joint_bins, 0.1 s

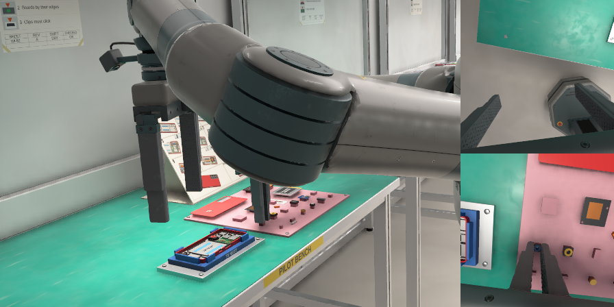R joints 85 48 -86 115 87 -92 87, 544 -241 23, 0 0 -100, -35 -94 0, 12. L joints 111 55 -85 109 -71 107 -123, 529 321 246, 0 0 -100, 0 -100 0, 128. Torso joints 591. Camera 233 1052 476, 27 -94 -22, -96 -27 -7

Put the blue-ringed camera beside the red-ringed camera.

129 128 128 128 129 127 128 19 128 128 128 128 128 128 128 255 128
